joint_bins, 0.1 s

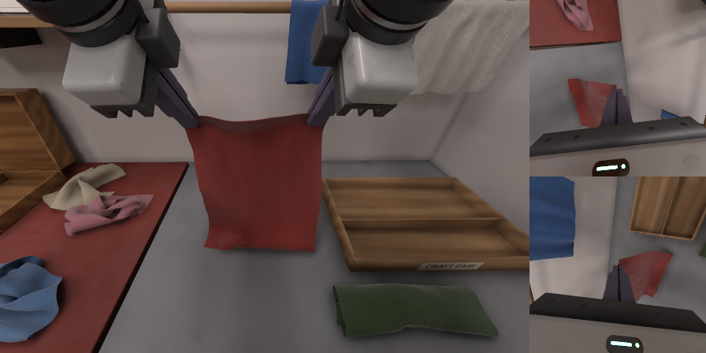R joints 120 31 -76 112 85 -97 -11, 476 -81 291, 65 7 -75, -76 0 -66, 2. L joints 136 39 -95 115 94 -84 -15, 476 121 288, 65 -6 -76, 76 0 65, 2. Torso joints 208. Base. Camera 157 0 412, 80 0 -60, 0 -100 0

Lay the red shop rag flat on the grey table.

125 128 126 125 126 130 125 6 125 127 127 125 126 129 126 6 128 128 128 128
